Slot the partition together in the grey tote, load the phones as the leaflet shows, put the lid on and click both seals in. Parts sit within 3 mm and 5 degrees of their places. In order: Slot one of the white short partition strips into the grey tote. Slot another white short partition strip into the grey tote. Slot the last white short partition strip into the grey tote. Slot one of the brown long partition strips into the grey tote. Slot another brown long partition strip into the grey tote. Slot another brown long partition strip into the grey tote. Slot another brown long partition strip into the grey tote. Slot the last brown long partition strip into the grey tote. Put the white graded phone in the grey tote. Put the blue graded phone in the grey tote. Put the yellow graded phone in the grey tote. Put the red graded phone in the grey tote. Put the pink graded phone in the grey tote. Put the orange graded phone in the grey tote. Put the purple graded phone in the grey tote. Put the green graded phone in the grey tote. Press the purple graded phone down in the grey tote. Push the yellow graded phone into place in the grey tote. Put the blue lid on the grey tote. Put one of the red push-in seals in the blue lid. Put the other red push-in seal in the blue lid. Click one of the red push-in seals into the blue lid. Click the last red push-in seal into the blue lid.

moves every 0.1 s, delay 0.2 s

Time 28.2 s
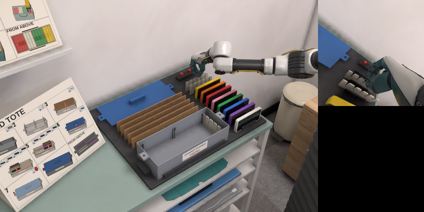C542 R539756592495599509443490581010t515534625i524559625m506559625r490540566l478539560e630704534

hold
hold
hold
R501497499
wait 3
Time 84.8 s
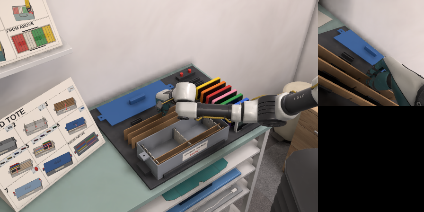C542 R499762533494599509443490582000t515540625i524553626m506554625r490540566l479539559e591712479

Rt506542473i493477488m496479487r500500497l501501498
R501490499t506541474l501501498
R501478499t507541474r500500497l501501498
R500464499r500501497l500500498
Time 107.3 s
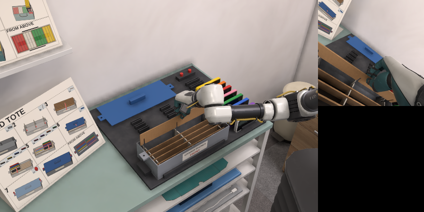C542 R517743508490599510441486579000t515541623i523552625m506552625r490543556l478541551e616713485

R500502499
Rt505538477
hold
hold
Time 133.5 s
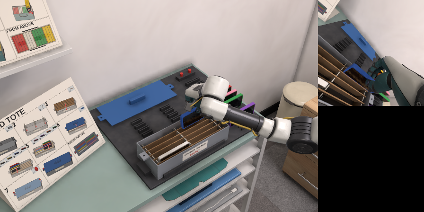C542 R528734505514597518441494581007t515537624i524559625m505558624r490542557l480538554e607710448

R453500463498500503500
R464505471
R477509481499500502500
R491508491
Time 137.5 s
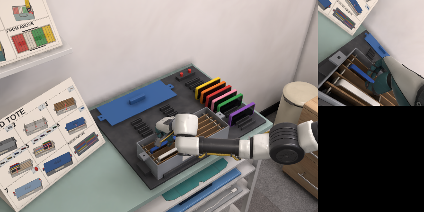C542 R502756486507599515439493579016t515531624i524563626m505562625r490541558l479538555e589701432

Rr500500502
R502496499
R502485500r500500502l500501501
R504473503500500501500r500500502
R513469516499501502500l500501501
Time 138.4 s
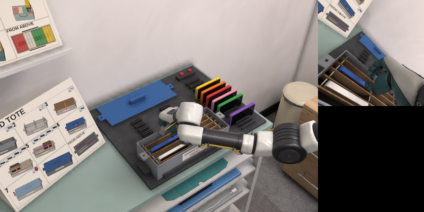C542 R506747492505599513441492580017t515531624i524563626m506563626r490540565l479539559e594704437

R536496550496504506500
R536495550497505506500
R536495549497505506500
R536495549496505507500
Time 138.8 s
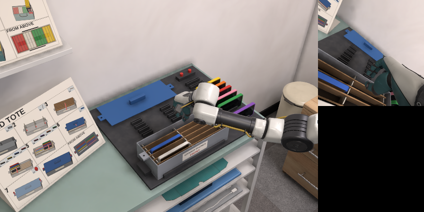C542 R519745511497600508446492584017t515531624i524563626m506563626r490540566l479539559e606708451

R536496550496505507500
R536496550496505506500
R536496550497504506500
R536496550497504506500
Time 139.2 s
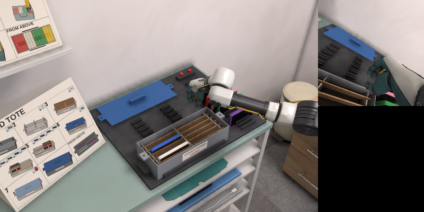C542 R532744531489599503452492587017t515531624i524563626m506563626r490540566l479539559e619706466

R535496547497504506500
R528495538497504505500
R522496528498503504500
R512497514
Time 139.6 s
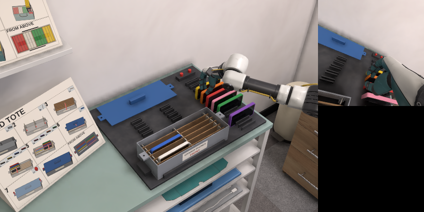C542 R545744550482598499458493590017t515531624i524563626m506563626r490540566l479539559e628699477

hold
R501498499
hold
hold
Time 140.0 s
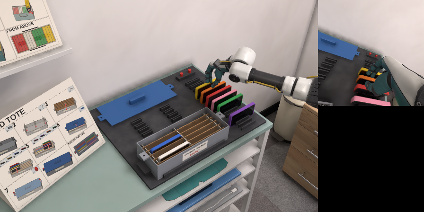C542 R551743558478598498460493591017t515531624i524563626m506563626r490540566l479539559e631695481

B499499501
B496494505
B493488511
B489481516
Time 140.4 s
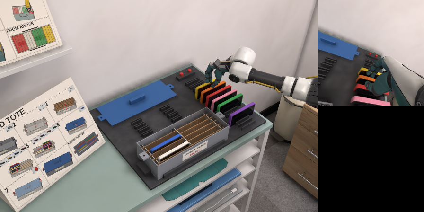C542 R550743558478598498460493591017t515531624i524563626m506563626r490540566l479539559e631695481

B486475520
B483471524
B482468527
B481467528
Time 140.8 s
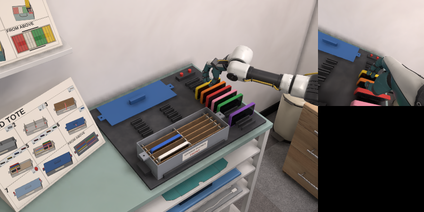C542 R548743560478598497457493590017t515531624i524563626m506563626r490540566l479539559e631695487

B481466528
B482467527
B484471524
B485475521
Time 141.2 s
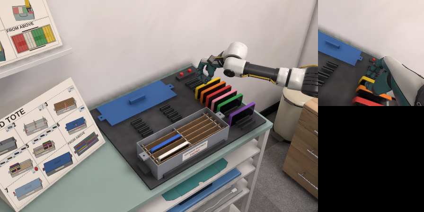C542 R542743565478598495449493586017t515531624i524563626m506563626r490540566l479539559e631695498

B488481517
B492487512
B496493506
hold
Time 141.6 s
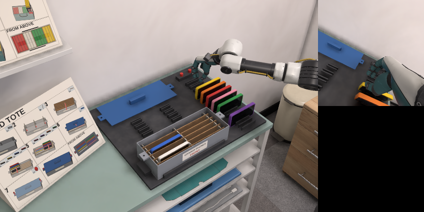C542 R538744568479598494444493583017t515531624i524563626m506563626r490540566l479539559e631696507

hold
hold
hold
hold
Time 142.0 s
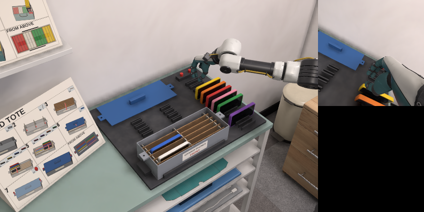C542 R537743568479598494443493582017t515531624i524563626m506563626r490540566l479539559e631696508

hold
hold
hold
R510503504
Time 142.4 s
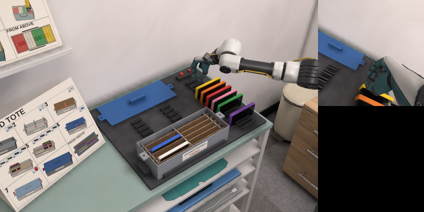C542 R537743568479598494443493582017t515531624i524563626m506563626r490540566l479539559e630695508

R519510510
R529516517500501500500
R531517519
R528515517
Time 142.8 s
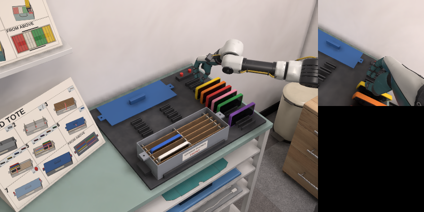C542 R541746571479598494443493582017t515531624i524563626m506563626r490540566l479539559e633695509

R521511512
R512505505
R505501501
hold
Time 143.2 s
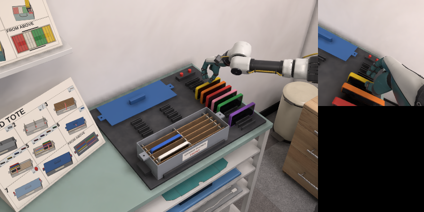C542 R550752577479598494444493582017t515531624i524563626m506563626r490540566l479539559e640694513

hold
hold
hold
hold
hold
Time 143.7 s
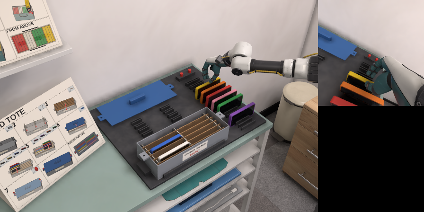C542 R551753578479598494444493583017t515531624i524563626m506563626r490540566l479539559e640694513

R500498497
hold
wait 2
R503504500
R504510501
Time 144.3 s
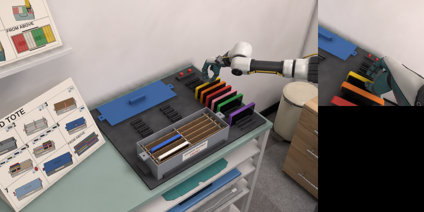C542 R550753577479598494444493583017t515531624i524563626m506563626r490540566l479539559e640694513

R503515500
R501513499
R501507498
hold
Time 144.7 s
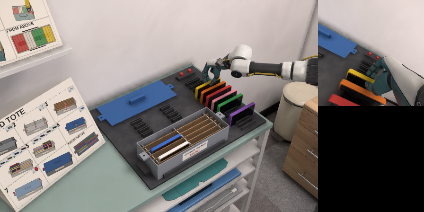C542 R551758578479598494444493583017t515531624i524563626m506563626r490540566l479539559e639696511

hold
R501498498
hold
hold
Rt500504500i500494500m500494500
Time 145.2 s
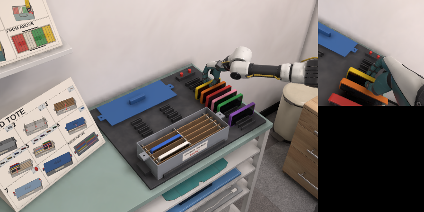C542 R551759578479598494444493582017t515531624i524563626m506563626r490540566l479539559e637697510

hold
Rt500504500i500494499m500494499
Rt499500500m500499499
Rt502517494i498492497m500492496r500500499l500500499
Rt504533485i497485494m499485492r500500497l501500497
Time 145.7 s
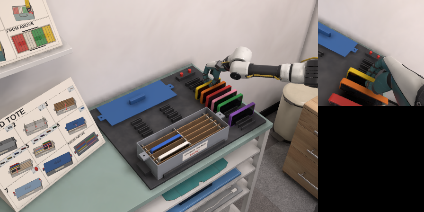C542 R551759578479598494444493582011t515533625i524558626m506558626r490540566l479539559e637697510

Rt506543475i496479490m499479488
Rt506541476r500500497
Ri497477489r500500497l501500498
Rt507539477m500479488l500500498
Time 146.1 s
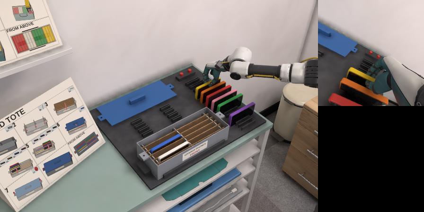C542 R551759578479598494444493582007t515536624i523557625m505557625r491540563l479539557e637697510

Rr500500497l500500498
Rr499500497l500500498
hold
Ri498477489r500501498l500501498
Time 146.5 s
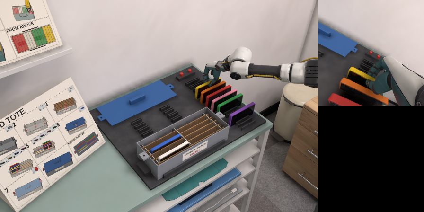C542 R551759578479598494444493582006t515536623i521558625m506557625r491540560l479539554e637697510

hold
hold
Rt505539478r499501498l500501499
hold
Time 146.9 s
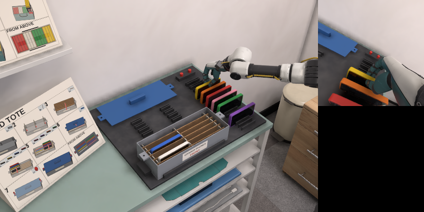C542 R551759578479598494444493582006t516536623i524557625m506557625r490541558l479540552e637697510

R502496498
Rt504540477i495478490r500502499l500501499
hold
hold
Rl502497503
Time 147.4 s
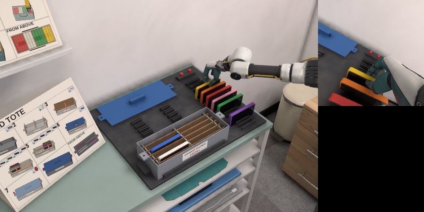C542 R551759578479598494444493583007t515536623i524557625m506558625r490543556l478542551e638697510

hold
Rl502497503
hold
hold
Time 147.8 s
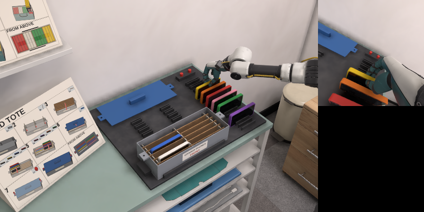C542 R551759578479598494444493583006t515536623i525557625m506558625r490543556l479539553e638697510

hold
R501497498
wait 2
R499485497
R495474494
R487465488
R479464482
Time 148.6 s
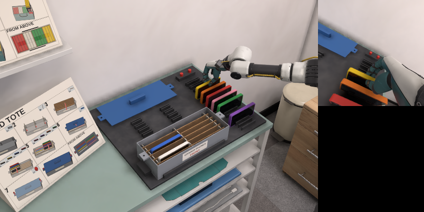C542 R550755577479598494444493583006t515536623i525557625m506558625r490543556l480538554e639695512

R473464479
R471465478
R471467474
R472470469
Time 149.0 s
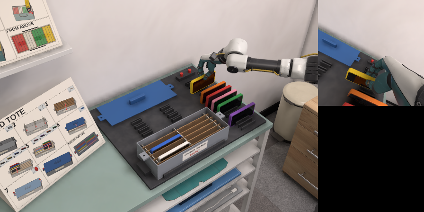C542 R543744572479598494444493583006t515536623i525557625m506558625r490543556l480538554e637694512

R475479459
R478489448
R480496442
R481497441
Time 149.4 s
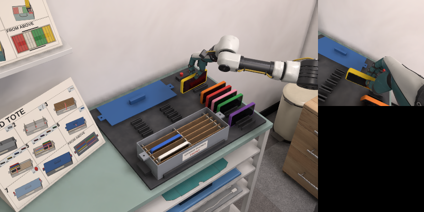C542 R532735559479598494444493583006t515536623i525557625m506558625r490543556l480538554e630696508

R481498441
R481499440
R480498440
R481497441
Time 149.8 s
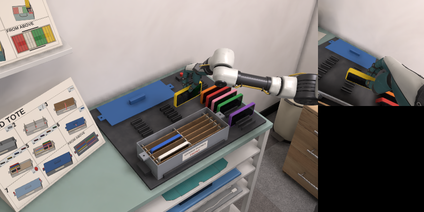C542 R524735536479598494444493583006t515536623i525557625m506558625r490543556l480538554e626704497

R481498441
R482498441
R481498440
R481498441
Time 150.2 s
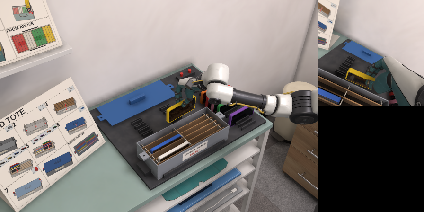C542 R516735514479598494444493583006t515536623i525557625m506558625r490543556l480538554e618710481

R481498442
R483499445
R487504457
R492509472
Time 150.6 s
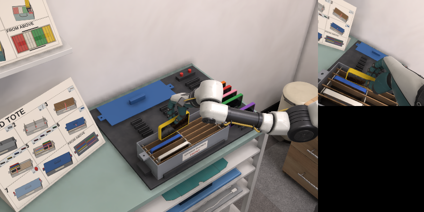C542 R509735491479598494444493583006t515536623i525557625m506558625r490543556l480538554e611711463

R497507487
R500502495
R501498499
hold
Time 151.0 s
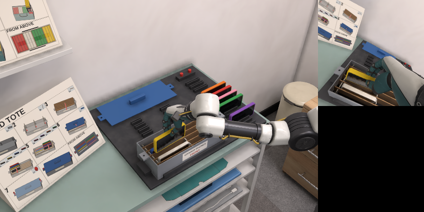C542 R505738481479598494444493583006t515536623i525557625m506558625r490543556l480538554e608710453

hold
hold
hold
R501498500
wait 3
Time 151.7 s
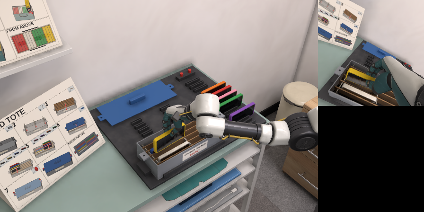C542 R505738481479598494444493582006t515536623i525557625m506558625r490543556l480538554e608710453

R502499499500502500500
R503502499500503500500
R503507499501504500500
R503512499501503500500
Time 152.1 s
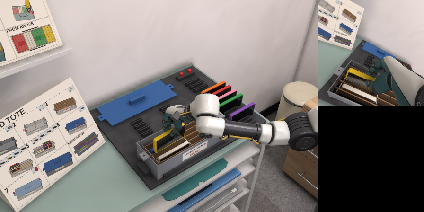C542 R506738482479598494445493583006t515536623i525557625m506558625r490543556l480538554e608710453

R503518499
R503522499
R503523500
R502521500
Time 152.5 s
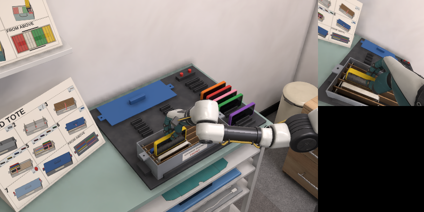C542 R506746482479598496448493585006t515536623i525557625m506558625r490543556l480538554e609711452

R502516500
R502512499
R501506499
hold
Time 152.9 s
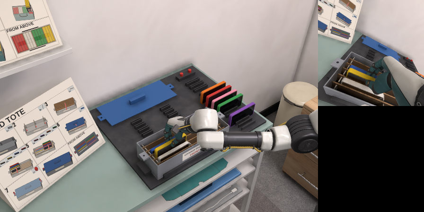C542 R507753482479598496448493585006t515536623i525557625m506558625r490543556l480538554e610712452

R501498499
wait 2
Rt502522491i497489496m499489495l500500501
Rt501500500i500499500m500499500l500500501
Rt500498500i500502500m500502500l501500500
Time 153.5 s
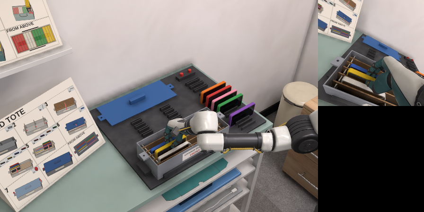C542 R507755482479598496448493585006t515536623i525557625m506558625r490543556l480538554e610712452

Rt500496500i500504500m500504500l501500500
Rt500497499i500506499m500505499r500499502l500500501
Rt500497500i499505499r500498506l500500503
Ri499502500r500499504
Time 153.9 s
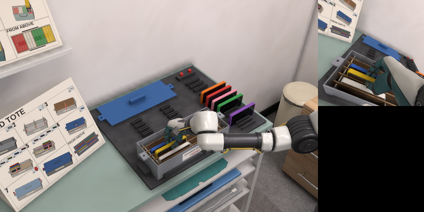C542 R507754482479598496448493585012t515533624i525559626m506560626r490543556l480538554e610712452

Rt500500501r500497504
Rt500500501r500498504l500500501
Rm500500501l500500501
Rm501500501l500500501
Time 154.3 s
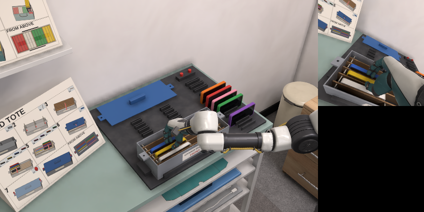C542 R507754482479598496448493585018t515530624i524563625m506563625r490541561l479538557e610712452

Rr500500502l500501501
R502492501
R504481505l500501501
R511475516r500501501
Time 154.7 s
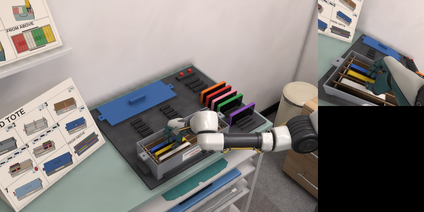C542 R507754482479598496448493585017t515531624i524563625m507563625r490540565l478538558e610712452

R522480532501500499500
R530490545501499498500
R534495551501499498500
R534497551501499498500
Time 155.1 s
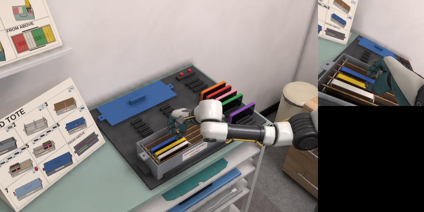C542 R512748490479598496448492585018t515530625i524563625m507563626r490540566l478539559e613714457

R534498550501499498500
R533498550501499498500
R534498551501499498500
R534498551501499498500
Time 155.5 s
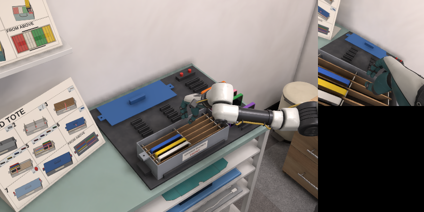C542 R525747510482598497446493584018t515530625i524563625m507563626r490540566l478539559e624716474

R534498551501499498500
R533498550501499498500
R533498550501499498500
R534499550501499498500
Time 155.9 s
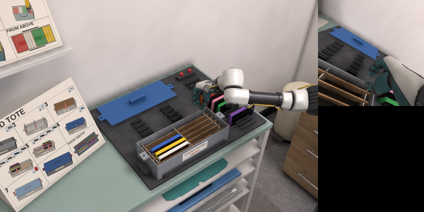C542 R537748530485599498445493583018t515530625i524563625m507563626r490540566l478539559e636712493

R534499550501499498500
R533501546
R532505541501499499500
R530509531
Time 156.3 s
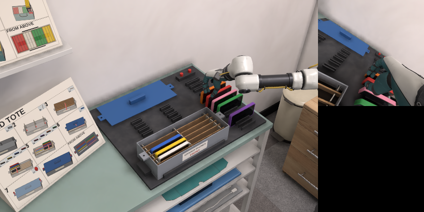C542 R550748550487599499444494582018t515530625i524563625m507563626r490540566l478539559e649701510

R526510523
R517507513
R509503506
hold
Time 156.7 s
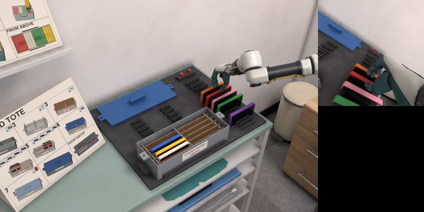C542 R561752562488599499443494582018t515530625i524563625m507563626r490540566l478539559e658689519

hold
hold
hold
hold
R500499498
